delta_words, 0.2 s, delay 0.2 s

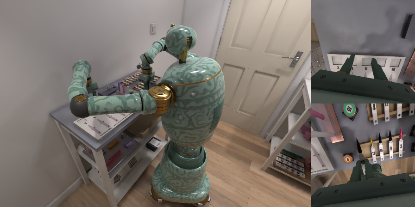R -41 537 902, 0 100 0, 57 0 82, 12. L -374 545 755, 0 100 0, 71 0 70, 50. Base. Camera 625, 2 59 81, 100 -3 0

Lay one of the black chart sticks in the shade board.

R up 55 tipaway 0 close 12 L right 0 B500500500
